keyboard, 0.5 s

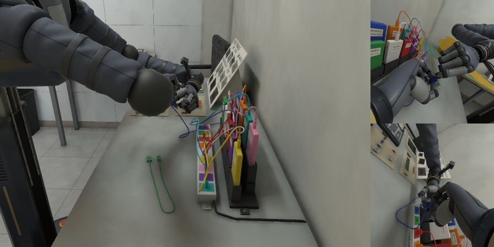R -34 370 953, 57 82 11, 32 -34 89, 0, tips 17 38 107, 19 52 109, 7 45 62, -10 44 56, -22 42 51. L -40 394 950, -72 37 -59, -58 14 80, 5, tips 18 -31 107, 18 -60 108, 6 -44 74, -10 -41 66, -21 -39 60. Base. Camera 1265, 0 44 90, 100 -1 0

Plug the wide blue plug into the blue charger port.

R> a1 thumb -1 -18 7 index -3 21 8 middle 0 -3 10 ring 0 -3 9 little 1 -3 6 L> x5 thumb 2 -15 -10 index 3 14 -10 middle 0 0 -4 ring 0 0 -4 little 1 0 -3
